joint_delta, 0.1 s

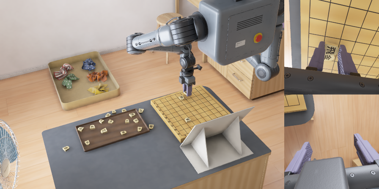R joints -13 -1 -12 130 27 -102 -104, 377 -168 194, 25 21 -95, 97 -3 25, 94. L joints 62 21 -109 109 -70 -34 -97, 273 69 65, 0 0 -100, -100 5 0, 30. Torso joints 554. Base. Camera -1150 994 1305, 74 -33 -59, -45 -89 -7

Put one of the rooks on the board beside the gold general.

L494500496489512497485494 B500500500
